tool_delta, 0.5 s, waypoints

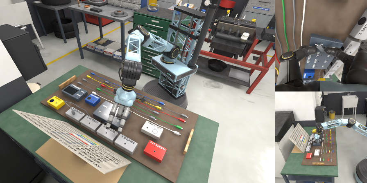R -53 652 513, -16 98 -11, -26 -15 -95, 23, tips 0 -24 158, 30 123 159, 0 22 160, -30 121 160. Base. Camera 704, 3 68 73, 100 -5 0

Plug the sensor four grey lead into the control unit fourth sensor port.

R494504475499519503500t500500500i500503498m500500500r500502498
